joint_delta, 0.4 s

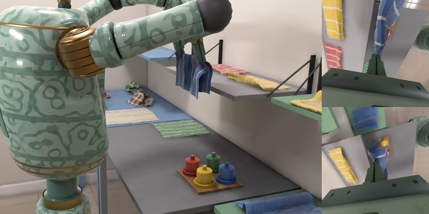R joints 112 27 -86 106 -127 117 133, 450 -88 1246, 29 -1 -96, -95 6 -29, 2. L joints 124 27 -100 105 130 -99 14, 461 82 1246, 31 -1 -95, -95 5 -31, 2. Torso joints 422. Base. Camera -145 -1124 1408, 39 88 -26, 92 -40 1

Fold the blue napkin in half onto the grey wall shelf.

R500498499498500501499498 L499501500500500500499499 B500501500
